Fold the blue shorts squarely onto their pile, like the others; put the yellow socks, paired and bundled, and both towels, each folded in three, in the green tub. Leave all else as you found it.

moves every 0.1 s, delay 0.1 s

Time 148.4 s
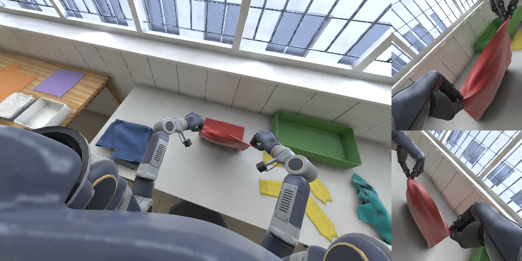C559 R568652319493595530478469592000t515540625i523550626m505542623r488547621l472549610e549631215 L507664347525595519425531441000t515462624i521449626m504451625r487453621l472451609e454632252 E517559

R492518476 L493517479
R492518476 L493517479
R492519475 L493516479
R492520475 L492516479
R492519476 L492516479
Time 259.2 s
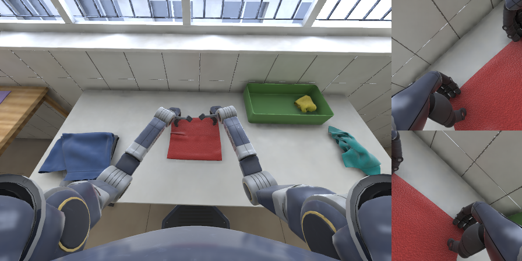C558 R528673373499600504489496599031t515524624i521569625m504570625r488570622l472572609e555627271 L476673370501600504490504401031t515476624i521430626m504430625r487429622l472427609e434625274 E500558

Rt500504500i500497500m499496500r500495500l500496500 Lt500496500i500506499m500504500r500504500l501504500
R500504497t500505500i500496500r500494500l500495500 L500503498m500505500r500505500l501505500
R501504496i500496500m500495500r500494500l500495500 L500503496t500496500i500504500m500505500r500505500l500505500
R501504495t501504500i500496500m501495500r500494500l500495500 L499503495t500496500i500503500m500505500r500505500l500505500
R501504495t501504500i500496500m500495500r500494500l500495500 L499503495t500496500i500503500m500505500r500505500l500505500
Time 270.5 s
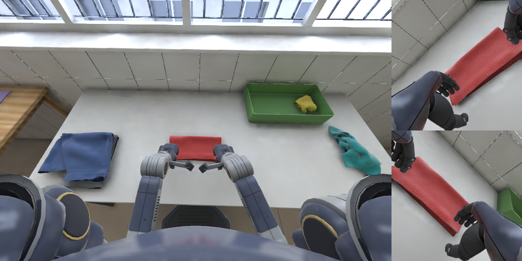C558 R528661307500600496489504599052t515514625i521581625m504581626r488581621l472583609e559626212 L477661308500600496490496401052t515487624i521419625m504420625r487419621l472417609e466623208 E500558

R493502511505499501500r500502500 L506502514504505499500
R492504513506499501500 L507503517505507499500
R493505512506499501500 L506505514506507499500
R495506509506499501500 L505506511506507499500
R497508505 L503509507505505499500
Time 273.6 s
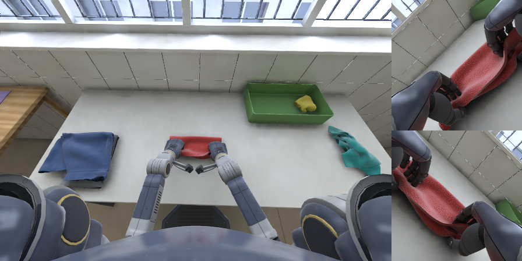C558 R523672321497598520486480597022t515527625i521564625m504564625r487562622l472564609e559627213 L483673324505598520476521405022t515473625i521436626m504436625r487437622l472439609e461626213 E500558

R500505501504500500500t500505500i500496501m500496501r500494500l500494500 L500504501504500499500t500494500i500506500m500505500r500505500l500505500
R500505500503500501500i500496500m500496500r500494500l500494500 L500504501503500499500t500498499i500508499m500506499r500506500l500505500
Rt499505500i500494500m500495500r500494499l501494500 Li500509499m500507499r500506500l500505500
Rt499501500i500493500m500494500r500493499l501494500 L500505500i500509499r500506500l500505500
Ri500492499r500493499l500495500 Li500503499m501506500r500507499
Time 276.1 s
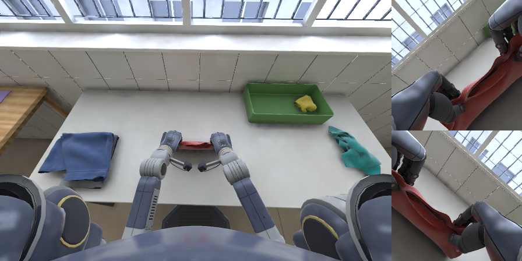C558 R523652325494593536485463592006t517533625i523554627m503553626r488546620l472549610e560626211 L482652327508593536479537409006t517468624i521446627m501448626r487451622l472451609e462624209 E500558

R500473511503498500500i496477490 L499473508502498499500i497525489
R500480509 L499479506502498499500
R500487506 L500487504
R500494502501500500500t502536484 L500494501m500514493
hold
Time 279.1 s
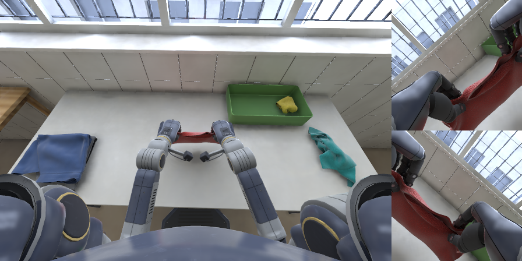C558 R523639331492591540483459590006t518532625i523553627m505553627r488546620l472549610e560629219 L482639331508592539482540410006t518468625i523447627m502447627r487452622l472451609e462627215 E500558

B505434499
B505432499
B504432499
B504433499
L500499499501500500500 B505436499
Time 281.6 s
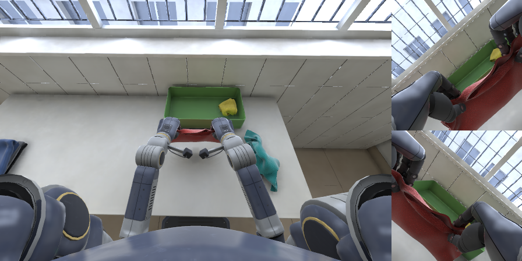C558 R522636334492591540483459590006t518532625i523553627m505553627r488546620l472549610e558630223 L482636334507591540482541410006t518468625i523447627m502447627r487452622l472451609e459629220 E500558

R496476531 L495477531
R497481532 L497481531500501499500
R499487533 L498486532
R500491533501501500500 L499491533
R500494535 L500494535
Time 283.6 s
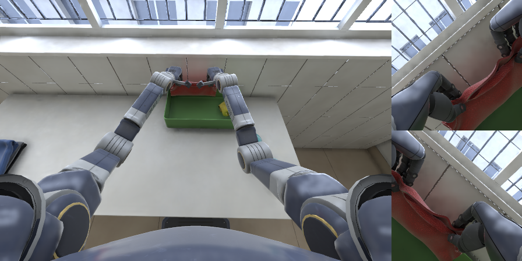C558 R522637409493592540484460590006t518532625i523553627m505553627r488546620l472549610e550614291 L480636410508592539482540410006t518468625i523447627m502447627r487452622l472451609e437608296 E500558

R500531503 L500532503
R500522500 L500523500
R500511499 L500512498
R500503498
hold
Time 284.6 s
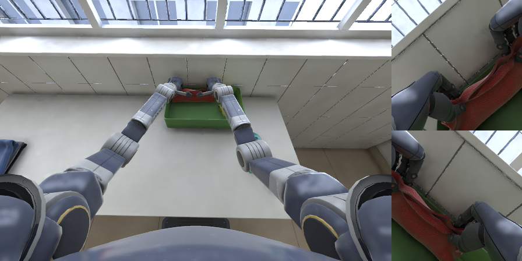C558 R521652411493592539484460590006t518532625i523553627m505553627r488546620l472549610e550613292 L480652412508591540482540410006t518468625i523447627m502447627r487452622l472451609e441609296 E500558

R500514486498500499500 L500514486498500501500
R500515483497500499500 L500515483498500500500
R500513482497500500500i496477490 L500513482497500500500
R500514481496500500500 L500513482496500501500
R500513482496500499500 L500513482496500501500e495505493
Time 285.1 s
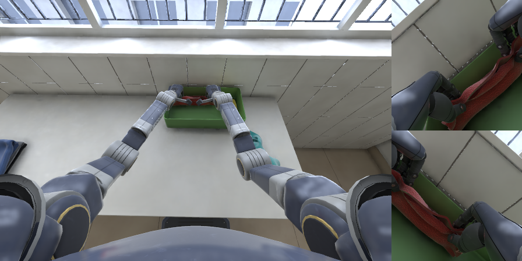C558 R521660403493593535483464592006t518532625i522553626m505553627r488546620l472549610e550618286 L480660404507593535482536408006t518468625i523447627m502448627r487452622l472451609e440614291 E500558

R500512482496500499500 L500513481496500501500
R500512482495500499500 L500512481495500501500
R500512481494500499500 L500512481494500501500
R500511482494500499500 L500511482494500501500
R500509485495500499500 L500509485496500501500
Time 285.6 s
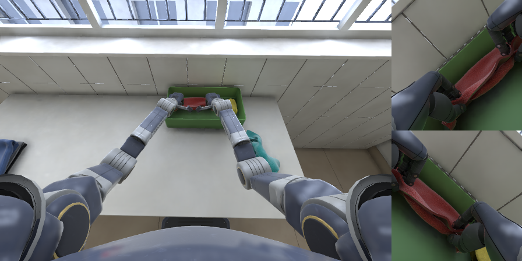C558 R521668393495596526483473595006t518532625i522552626m505552627r488546620l472549610e550622281 L480667394505596526481527405006t518469625i523447626m502448627r487452622l472451609e438618286 E500558

R501506490497500499500 L500506490497500501500
R501504494 L500504494
hold
Rt502538483
hold
Rt502537484r500499500 Lt501464485i496523490
R501500499t500524492i498491496m499499497r499509502l497508502 L499501499t499477492i498509496m502501497r499491502l498492502
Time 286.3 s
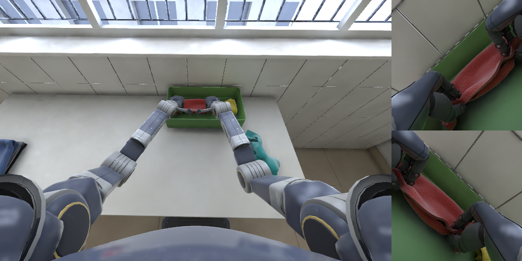C558 R521670390496597523482477596006t518531625i522552626m505552627r488546620l472549610e550623278 L480669391504597523481523405006t518469625i523447626m502448627r487452622l472451609e438619284 E500558

R501499499t498498499i499514501m499514500r498524503l498522503 L499500499t498502499i499487501m501486500r499476502l498475503
R501499499t497479499i499530499m499531499r499533502l499532500 L500499499t497520500i500471500m500470500r498469500l501470501
R501498500t498474499i500530498m500528499r500529500l502525499 L500498499t497525499i499472498m501474499r500473498l501475499
R500496500t499477499r501517499l502514498 L501496499t498522498i499480497r502485498l501488498
Rt500491499i500508499r501508499l502508498 L500496499t500509499m501492499r502492499l501491498
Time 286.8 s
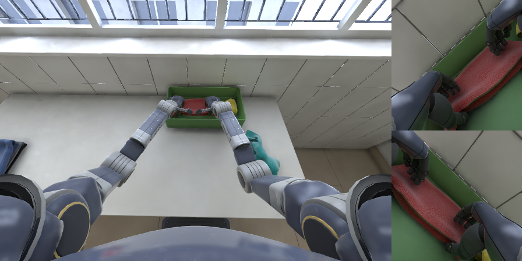C558 R521669390496597522482477596056t515511625i521583626m504582626r487581623l470582611e551623278 L480669390504597522481523405054t515488625i521419626m504419626r486419622l471418611e438619283 E500558

R500496499t500499500i500501500 L500496499t500501500i500498500
R500496499i500499500 Lm500498500
R500497499 L500497499
R500497499t500501500l499504499 L500497499
R500497499 L500497499
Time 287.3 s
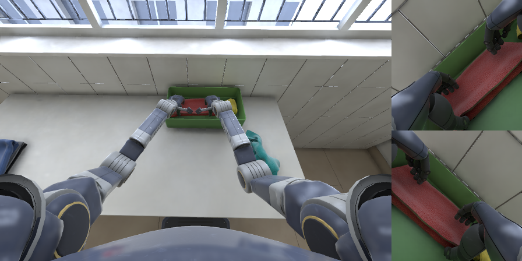C558 R521668390496597522482477596064t515507624i521586625m504586625r487586622l473584611e551623278 L480668390504597522481523405062t515492624i521415625m504414626r488414622l472412610e437619283 E500558

R500497499l499504499 L500497499
R500497499l500503499 L500496499
R500496498l500503499 L500496498
R500496495499500500500 L500496495499500500500
R500494493498500500500 L500495493498500500500
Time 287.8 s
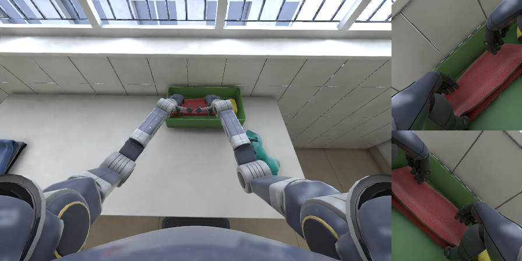C558 R521666389496597522482477596063t515508624i521586625m504586625r487586622l473588610e551623278 L480666390504597522481523404062t515492624i521415625m504414626r488414622l472412610e437619283 E500558

R500488494497500499500 L500488494497500501500
R501482495497500499500 L500482496
R501478497498500500500 L499478497498500500500
R502477497498500500500 L499477497498500500500
R502477497 L498477496
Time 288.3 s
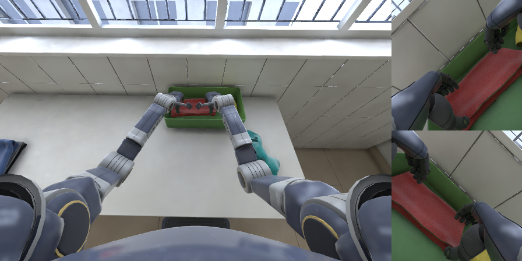C558 R522658387497598518482482597063t515508624i521586625m504586625r487586622l473589609e551623278 L480658388504598518481518404062t515492624i521415625m504414626r488414622l472412610e436619283 E500558

R502478496 L498478495
R502479494 L498479494
R503479494 L498479494
R503480493 L497479494e494496504
R503480493 L497480494
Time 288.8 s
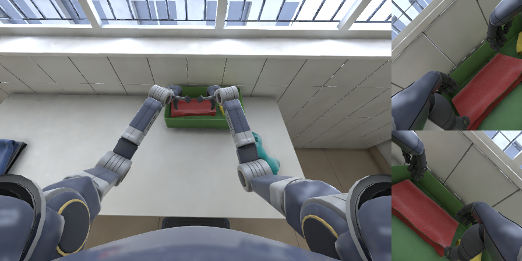C558 R523647385497598517482482597063t515508624i521586625m504586625r487586622l473589609e551623279 L478647385504598518481518404062t515492624i521415625m504414626r488414622l472412610e434618284 E500558

R502484494 L498484494
R502489496 L499489495
R501494497 L499494497
hold
hold
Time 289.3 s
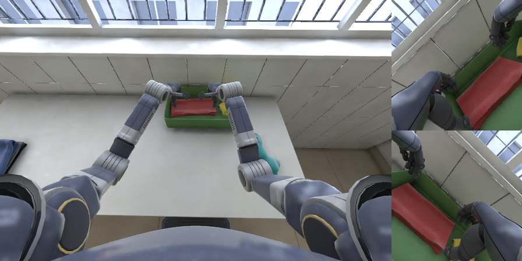C558 R524641383497598517482483597063t515508624i521586625m504586625r487586622l473589609e551623279 L477640383504598518481518404062t515492624i521415625m504414626r488414622l472412610e432618284 E500558

hold
R509498493t500506500i500494500m500495500r500495500l500494500 L503498490499501500500t500495500i500505500m500505500r500505500l500504500
R518495485499501500500l500492500 L507496480499502500500
R529493476498502500500t500505500i500495500m500495500r500495500l500498499 L511495470500503501500t500495500i500505500m500505500r500505500l500503499
R536492471498502500500t500501500i500499500m500499500r500496500l500498499 L513494463499504501500t500496500i500504500m500504500r500504500l500503499
R540493469498502500500t500509500i500496500m500498500 L515494461499504500500t500493500i500504500l500503500
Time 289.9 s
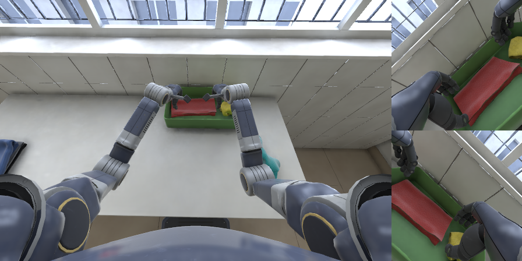C558 R531639377497599516483484597052t515513624i521580625m504581625r488581622l473582609e553625274 L480639376504599517478517404053t515488624i521419625m504419626r488419622l472416609e433620279 E500558

R540494469497502499500t500502500i500498500m500497500 L516495462499504500500t500498500i500502500
R540495470497503499500t500508500i500495500 L518496462498504501500t500493499i500504499m500503499
R541496471497503500500t500498500i500500501 L518497463498504501500t500501500i500499500m500501500e503507486
R541497471497502500500i500501500 L519498464498505500500i500499500
R541498471497502499500 L519499465498505500500
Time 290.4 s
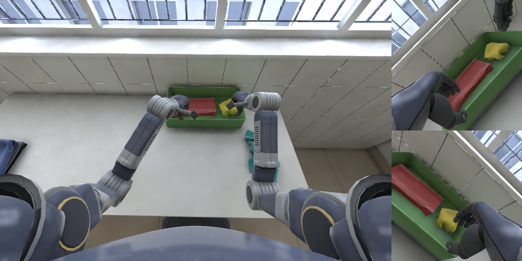C558 R553636361498599512488488599042t515520624i521576626m504578625r488579622l473580609e557630264 L489637355504599514471515406042t515481624i521424625m504423625r488421622l472419609e435626269 E500558

R541499471497502499500 L521500465499506501500
R542500472497502500500 L522500465499507501500
R542500472497503500500 L524500466498507501500
R542499473497503500500 L525500467498507501500
R542499473497502500500 L526500468498507500500
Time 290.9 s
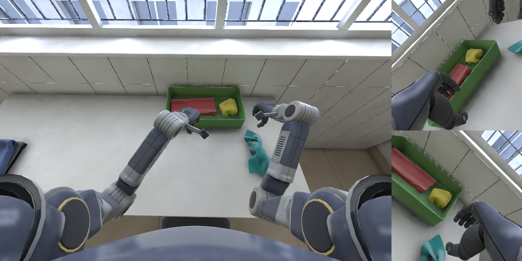C558 R576636345499600507492493599047t515516624i521578625m504577625r488579622l473580609e559631258 L501637336504599512460512409046t515484624i521423625m504423626r488421622l472419609e439630261 E500558

R542500473497502499500 L527499468498507500500
R542500474497502499500 L528499469499507501500
R541499475497502500500 L528500470499507501500
R533499480497502500500 L523500477499506500500e502498509
R522499486 L516500484499504500500
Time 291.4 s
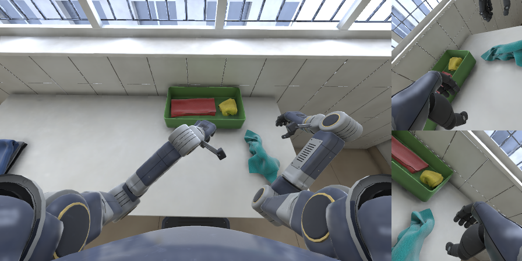C558 R599636331499600502496498600047t515516624i521578625m504577625r488579622l473580609e563631259 L516637319504600508448510415046t515484624i521423625m504423626r488421622l472419609e442630261 E500558

R510499493499501499500 L507500492
hold
R499499499 L498499499
hold
hold
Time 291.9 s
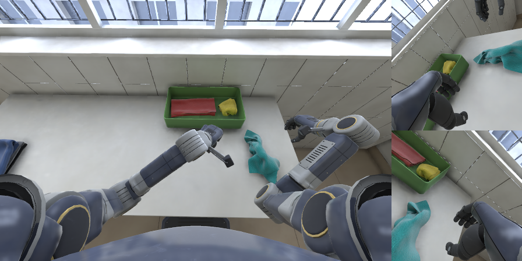C558 R605636327500600500498500600047t515516624i521578625m504577625r488579622l473580609e564630260 L520637315504600507445509417046t515484624i521423625m504423626r488421622l472419609e442630263 E500558

hold
hold
R498499499
hold
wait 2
B500496496
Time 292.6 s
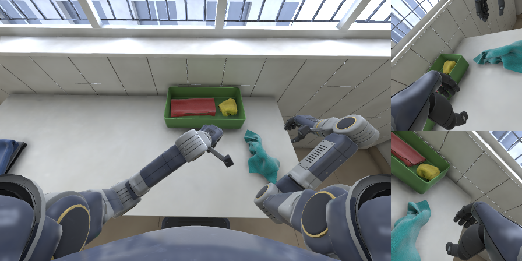C558 R605636327500600500498500600047t515516624i521578625m504577625r488579622l473580609e564630260 L520637315505600507445509417046t515484624i521423625m504423626r488421622l472419609e442630263 E500558

B498485483
B496470466
B494459452
B493453446
B493455448
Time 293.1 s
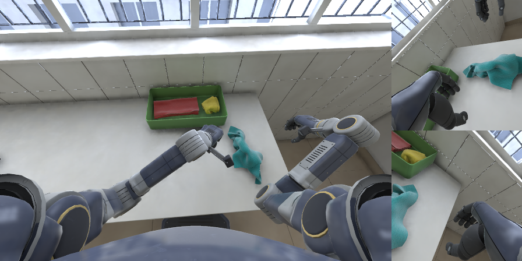C558 R606636327500600500498500600047t515516624i521578625m504577625r488579622l473580609e562630261 L521637315505600507445509417046t515484624i521423625m504423626r488421622l472419609e440630262 E500558

B495463458
R494497499 B497477473
B499492489
hold
hold
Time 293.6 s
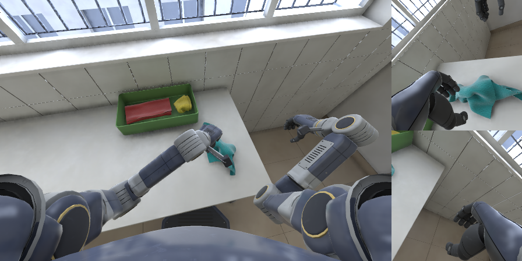C558 R603636327500600500498500600047t515516624i521578625m504577625r487579622l473580609e562630260 L519637315504600507445509417046t515484624i521423625m504423626r488421622l472419609e440630263 E500558

hold
hold
hold
hold
hold
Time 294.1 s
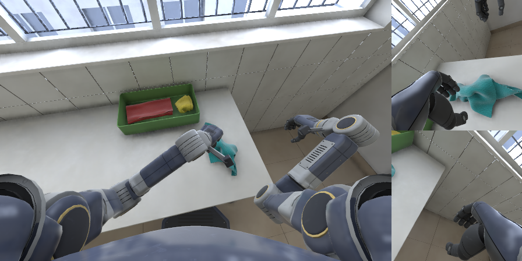C558 R605636327500600500498500600047t515516624i521578625m504577625r487579622l473580609e564630260 L520637315504600507445509417046t515484624i521423625m504423626r488421622l472419609e442630263 E500558

hold
hold
R492499505500501500500t500505500i500495500m500495500r500494500l500494500 L500500499500499500500t500495500i500505500m500505500r500505500l500504500
R482500511 L500500500500497500500
R471500518499502500500i500495500m500495500r500494500l500494500 L499501501500495500500t500495500i500505500m500505500r500505500l500504500
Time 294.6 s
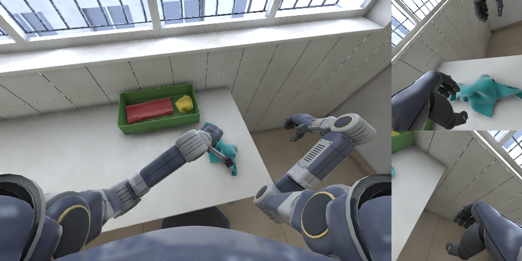C558 R603636329500600500499500600042t515518624i521575625m504575625r487575622l473577609e564630260 L520637315504600507446509416041t515481624i521425625m504425626r488424622l472422609e442630263 E500558

R463500523499503500500t500504500i500496500m500496500r500496500 L498502500499495500500t500496500i500504500m500504500r500504500l500504500
R459501524499503500500i500498500m500499500 L498503500499494500500t500493499m500502500l500504500
R460502522499503500500t501513497i500493499m500497499l500499500 L499504500500494500500t500498500r500502500
R461502521499503500500t500503500i500498500m500499500 L500505500500494500500t500494499i500504499m500502499
R461503520500503500500t500508498i500495499m500496499 L500506499499494500500t500502500i500500501m499500500
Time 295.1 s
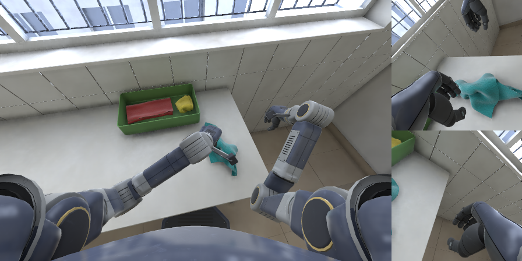C558 R583637341500600497504503600025t516528623i521568625m504570625r488570622l473573609e560631260 L520639316504600507455508411029t515475624i521430625m504430625r488429622l472427609e443630264 E500558

R461504519500503500500t499494501i500503500m500501500 L499507499499494501500i500499500
R461504518499503500500 L499508499500494501500m500499500
R461504517499503500500i500503501m500502501 L500509500500494500500
R461505515500503500500 L500509500499494500500
R461506514500503500500 L500509499499494500500
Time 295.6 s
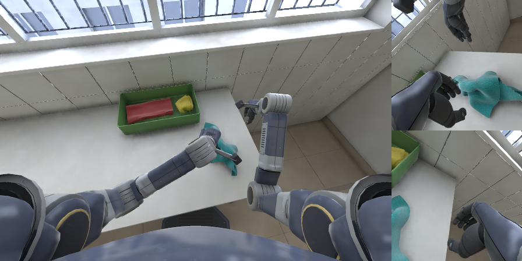C558 R562640352500600496510504599031t515524624i521570625m504570625r488570622l473573609e557630263 L520643316502600506466506406031t515476624i521430625m504430625r488429622l472427609e445630263 E500558

R462506514499503500500 L500509499500494500500
R462508512499502500500 L501511499500495500500
R462510511499502500500 L502512500499496500500
R462515510498502501500 L504513500498496500500
R462518509498502501500 L506515500499497501500
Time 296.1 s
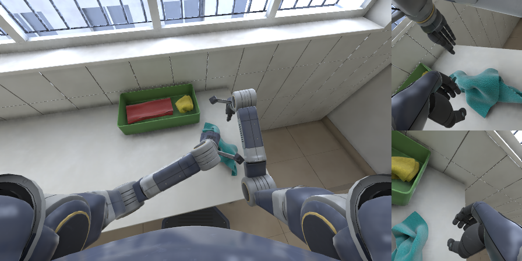C558 R541645359499600493515507599032t515524624i521570626m504570625r488570622l473573609e554628269 L521650316501600504475504403031t515476624i521430625m504430625r488429622l472427609e446630262 E500558

R463522508498502500500 L509517500499497501500
R464522507499502500500 L510518500499497500500
R472518504499502501500 L507515500499497500500
R480512501 L504510500
R490506500 L503504500
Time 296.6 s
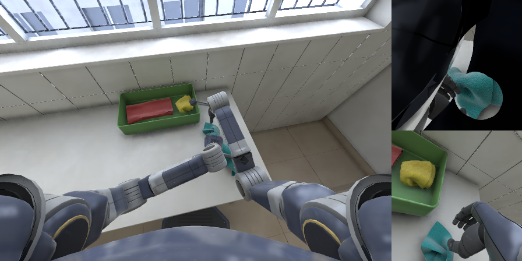C558 R523656363498599490518511598032t515524624i521570626m504570625r488570622l473573609e549626273 L525659316500600502481502402031t515476624i521430625m504430625r488429622l472427609e448629265 E500558

hold
hold
hold
hold
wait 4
Re505499503
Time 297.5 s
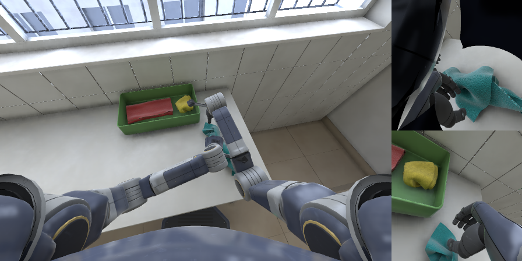C558 R521657363498599490518510598032t515524624i521570626m504570625r488570622l473573609e548626274 L526659317500600502481502402031t515476624i521430625m504430625r488429622l472427609e448629265 E500558

Re512498506
Re517497508
Re519496509 L500500499
Re519495510
Re519493510
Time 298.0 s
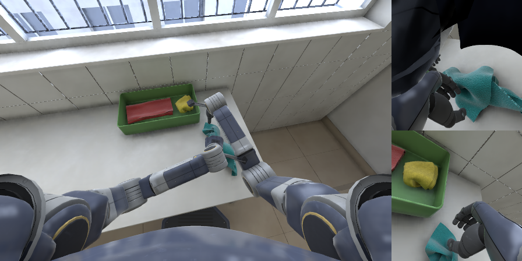C558 R521657363498599490518510598032t515524624i521570626m504570625r488570622l473573609e555625276 L526659317500600502481502402031t515476624i521430625m504430625r488429622l472427609e448629265 E500558

Re519492511
Re519491512
Re520490513
Re520488514
Re520486514
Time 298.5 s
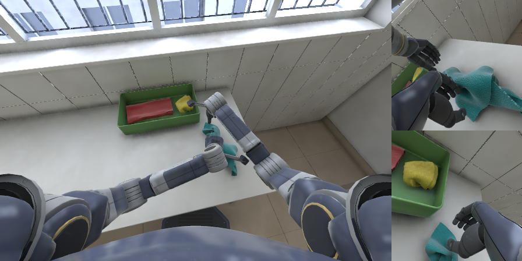C558 R521657363498599490518510598032t515524624i521570626m504570625r488570622l473573609e566620282 L526659317500600502481502402031t515476624i521430625m504430625r488429622l472427609e448629265 E500558

Re519484515
Re519482516
Re518480516
Re516477517
Re515475517
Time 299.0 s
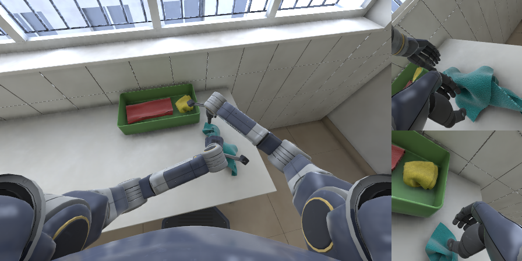C558 R521657363498599490518510598032t515524624i521570626m504570625r488570622l473573609e576611290 L526659317500600502481502402031t515476624i521430625m504430625r488429622l472427609e448629265 E500558

R500499499e511479514
Re505489508
R500499499
hold
hold
